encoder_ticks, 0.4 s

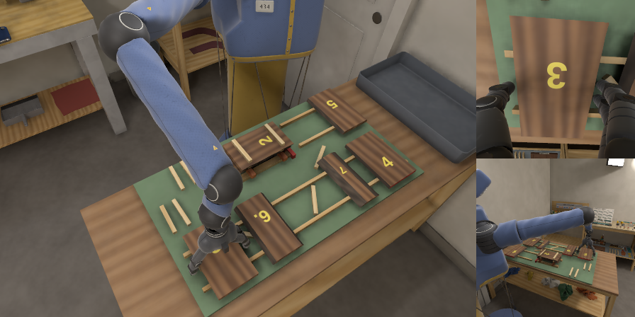R joints 104 30 -126 72 -66 20 18, 941 -319 45, 0 1 -100, -41 91 1, 152, tips 0 -88 176, 15 86 178, -15 86 178. Torso joints 705. Base. Camera 1326 -326 1032, -59 9 -80, 14 99 1
3232,2386,617,2866,1297,2279,2256,152,0,-88,176,15,86,178,-15,86,178,705,0,0,2048

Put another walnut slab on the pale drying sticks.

3233,2386,617,2866,1297,2279,2255,148,0,-84,177,15,82,178,-15,82,178,705,0,0,2048
